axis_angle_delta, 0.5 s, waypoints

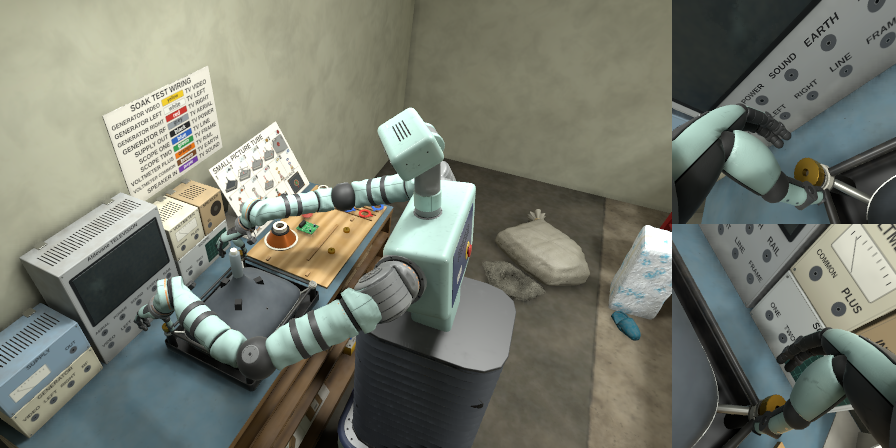R 643 42 874, 0 0 -100, 95 30 0, 58, tips 8 0 104, 20 71 106, 6 70 105. L 661 376 874, 0 0 -100, -98 -21 0, 59, tips 18 1 104, 20 -71 105, 5 -70 106. Base. Camera -99 873 1868, 32 -71 -63, -91 -41 0

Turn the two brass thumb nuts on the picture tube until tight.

right position: 2.6 -0.5 -0.1; rotation: -0.04 -0.13 -0.99 0.2; gripper: 4.7; thumb: 0.7 1.2 0.1; index: 0.0 0.0 0.0; middle: 0.0 0.0 0.0
left position: 2.4 -0.8 -0.2; rotation: 0.04 0.46 -0.89 0.1; gripper: 4.7; thumb: -0.8 -1.2 0.0; index: 0.0 0.0 0.0; middle: 0.0 0.0 0.0
base: 0.0 0.0 0.1
